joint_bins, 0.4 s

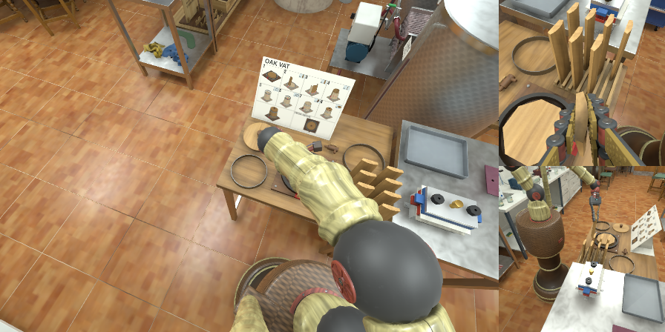R joints -48 -25 94 62 138 -71 121, 438 192 1023, 33 -58 -75, -80 -59 11, 14. Torso joints 294. Base. Camera 27 228 1764, 37 23 -90, 53 -85 0

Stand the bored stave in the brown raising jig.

130 174 111 92 150 94 162 1 128 128 128 128
